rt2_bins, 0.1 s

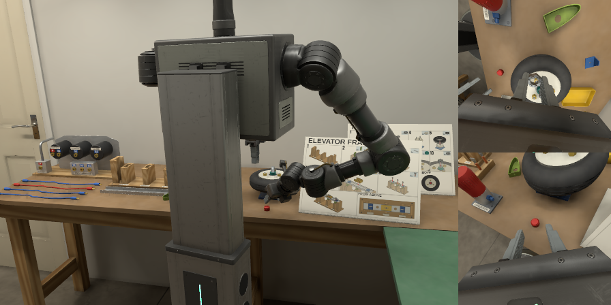R 331 -32 866, 51 56 -66, 74 -67 0, 44. L 482 98 966, 0 0 -100, 100 7 0, 24. Base. Camera -989 -513 1444, 86 43 -27, 43 -90 -5

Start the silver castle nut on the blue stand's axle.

0 128 128 128 128 128 128 152 138 112 127 128 128 149 255 128 128 128
